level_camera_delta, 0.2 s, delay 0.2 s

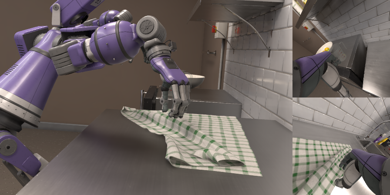R 77 160 871, -5 100 6, 60 7 -80, 39, tips 15 20 124, 21 74 126, 4 74 125, -12 74 122. L -28 71 1691, 0 100 0, -75 0 -66, 96, tips 15 12 123, 21 -106 124, 4 -106 125, -13 -107 122. Camera 1144, 1 15 99, 100 -6 0

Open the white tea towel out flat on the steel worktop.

R531515414491508494499t500500500i500501500m500500500
